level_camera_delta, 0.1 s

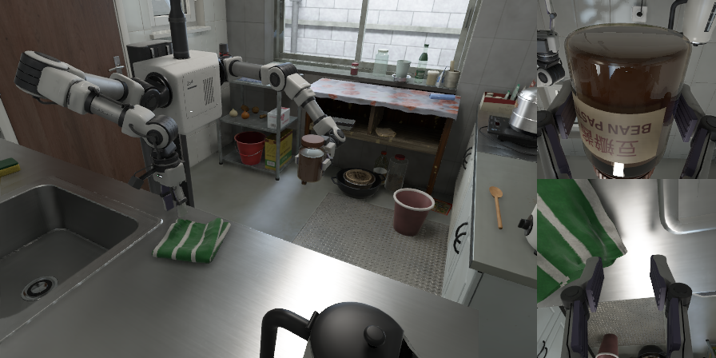R -250 529 754, 4 100 -3, -80 5 60, 44. L 137 494 957, -49 0 -87, 87 0 -49, 80. Camera 582, 0 50 87, 100 -1 0

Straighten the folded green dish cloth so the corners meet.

R500498500500500500500 L500499500500500500490
